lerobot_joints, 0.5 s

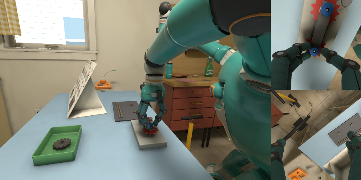R joints 135 64 -67 86 116 -115 -29, 478 -167 341, 0 0 -100, 0 100 0, 126, tips 0 -75 146, 12 74 147, -12 74 147. L joints 131 96 -109 132 -81 73 -73, 384 286 74, 1 0 -100, -66 -75 -1, 20, tips 0 19 145, 12 -18 147, -12 -18 147. Torso joints 400. Base. Camera 253 725 318, 40 -88 -26, -91 -42 3
{"right_j1.pos": 135.0, "right_j2.pos": 63.7, "right_j3.pos": -67.2, "right_j4.pos": 86.5, "right_j5.pos": 115.5, "right_j6.pos": -114.8, "right_j7.pos": -29.2, "right_grip.pos": 100, "right_thumb_x.pos": 0.0, "right_thumb_y.pos": -74.9, "right_thumb_z.pos": 145.6, "right_index_x.pos": 11.5, "right_index_y.pos": 73.6, "right_index_z.pos": 146.7, "right_middle_x.pos": -11.5, "right_middle_y.pos": 73.6, "right_middle_z.pos": 146.7, "left_j1.pos": 131.2, "left_j2.pos": 96.1, "left_j3.pos": -108.7, "left_j4.pos": 132.2, "left_j5.pos": -80.8, "left_j6.pos": 72.9, "left_j7.pos": -72.8, "left_grip.pos": 16, "left_thumb_x.pos": 0.0, "left_thumb_y.pos": 19.2, "left_thumb_z.pos": 145.3, "left_index_x.pos": 11.5, "left_index_y.pos": -18.2, "left_index_z.pos": 146.5, "left_middle_x.pos": -11.5, "left_middle_y.pos": -18.1, "left_middle_z.pos": 147.1, "t1.pos": 400.3, "forward.pos": 0.0, "left.pos": 0.0, "turn_left.pos": 0.0}

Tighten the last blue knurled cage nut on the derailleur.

{"right_j1.pos": 134.7, "right_j2.pos": 63.7, "right_j3.pos": -67.2, "right_j4.pos": 86.7, "right_j5.pos": 115.5, "right_j6.pos": -114.6, "right_j7.pos": -29.2, "right_grip.pos": 100, "right_thumb_x.pos": 0.0, "right_thumb_y.pos": -74.9, "right_thumb_z.pos": 145.6, "right_index_x.pos": 11.5, "right_index_y.pos": 73.6, "right_index_z.pos": 146.8, "right_middle_x.pos": -11.5, "right_middle_y.pos": 73.6, "right_middle_z.pos": 146.8, "left_j1.pos": 132.9, "left_j2.pos": 95.4, "left_j3.pos": -111.2, "left_j4.pos": 131.4, "left_j5.pos": -80.6, "left_j6.pos": 72.1, "left_j7.pos": -5.4, "left_grip.pos": 16, "left_thumb_x.pos": 0.0, "left_thumb_y.pos": 19.6, "left_thumb_z.pos": 145.3, "left_index_x.pos": 11.5, "left_index_y.pos": -18.4, "left_index_z.pos": 146.5, "left_middle_x.pos": -11.5, "left_middle_y.pos": -18.0, "left_middle_z.pos": 147.0, "t1.pos": 401.4, "forward.pos": -0.1, "left.pos": 0.0, "turn_left.pos": 0.0}
